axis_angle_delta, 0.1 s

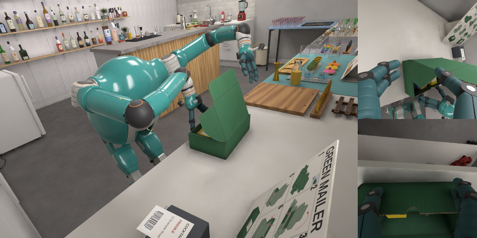R 409 116 843, 33 9 -94, -23 97 1, 126, tips 0 -75 146, 12 74 146, -12 74 147. L 515 324 1022, 49 -51 -71, -2 -82 57, 65, tips 0 42 145, 12 -40 146, -12 -40 147. Base. Camera 974 -503 1326, -67 58 -47, 69 72 -11

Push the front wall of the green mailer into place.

right position: 0.2 0.2 0.0; rotation: 0.06 -0.06 -1.00 0.9; gripper: 12.6; thumb: 0.0 0.1 0.0; index: 0.0 0.0 0.0; middle: 0.0 0.0 -0.1
left gripper: 6.5; thumb: 0.0 0.0 0.0; index: 0.0 0.0 0.0; middle: 0.0 0.0 0.0
base: 0.0 0.0 0.0
